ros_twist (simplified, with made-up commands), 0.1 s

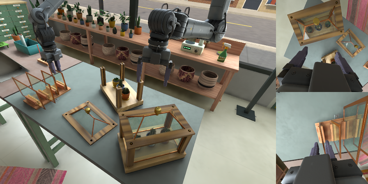R 440 -449 135, 0 0 -100, 100 1 0, 24. L 421 159 296, 15 6 -99, 35 -94 0, 94. Base. Camera 874 334 607, -70 -36 -61, -51 86 8

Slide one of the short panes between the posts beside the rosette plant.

right_twist: {linear: {x: 0.002, y: -0.006, z: -0.010}, angular: {x: 0.00, y: 0.00, z: 0.00}}
right_gripper: {position: 0.000}
left_twist: {linear: {x: 0.000, y: 0.000, z: 0.000}, angular: {x: 0.00, y: 0.00, z: 0.00}}
left_gripper: {position: 0.094}
cmd_vel: {linear: {x: 0.000, y: 0.000}, angular: {z: 0.00}}
